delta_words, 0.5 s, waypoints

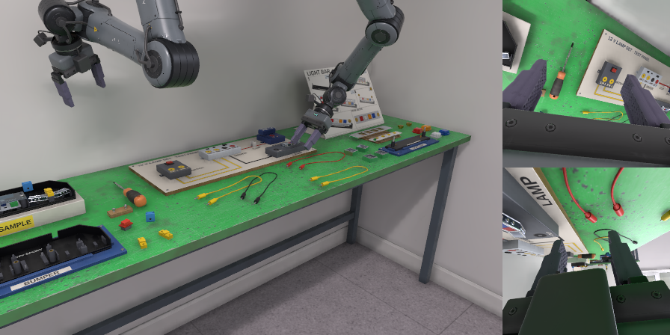R 183 448 1369, -58 70 -42, 65 8 -76, 54. L -437 222 1082, 3 91 40, 57 -35 75, 94. Base. Camera 1320, 1 37 93, 100 -2 0

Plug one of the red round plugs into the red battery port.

R right 2 down 4 tipnear 4 cw 3 tipright 2 L right 1 B501500500
